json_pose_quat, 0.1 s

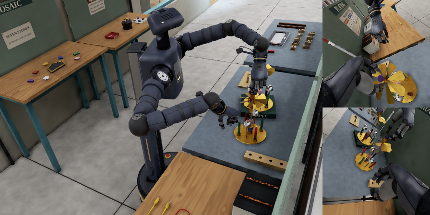R 420 -320 223, 0 0 -100, 64 77 0, 23, tips 15 27 125, 23 66 126, 6 65 125, -10 41 65, -22 39 59. L 535 -109 294, 0 0 -100, 1 100 0, 36, tips 14 -21 125, 23 -72 126, 6 -72 125, -10 -40 66, -21 -39 60. Base. Camera 503 -1385 1103, -28 76 -58, 96 27 -11
{"right": {"position": [0.420, -0.320, 0.223], "rotation": [0.001, 0.342, 0.940, -0.002], "gripper": 0.023, "thumb": [0.015, 0.027, 0.125], "index": [0.023, 0.066, 0.126], "middle": [0.006, 0.065, 0.125], "ring": [-0.010, 0.041, 0.065], "little": [-0.022, 0.039, 0.059]}, "left": {"position": [0.535, -0.109, 0.294], "rotation": [0.001, 0.007, 1.000, 0.002], "gripper": 0.036, "thumb": [0.014, -0.021, 0.125], "index": [0.023, -0.072, 0.126], "middle": [0.006, -0.072, 0.125], "ring": [-0.010, -0.040, 0.066], "little": [-0.021, -0.039, 0.060]}, "base": [0.000, 0.000, 0.000]}

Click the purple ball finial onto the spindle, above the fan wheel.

{"right": {"position": [0.420, -0.320, 0.224], "ring": [-0.010, 0.041, 0.066], "little": [-0.021, 0.039, 0.059]}, "left": {"position": [0.529, -0.094, 0.313], "rotation": [0.000, -0.009, 1.000, 0.003], "thumb": [0.015, -0.021, 0.125]}}
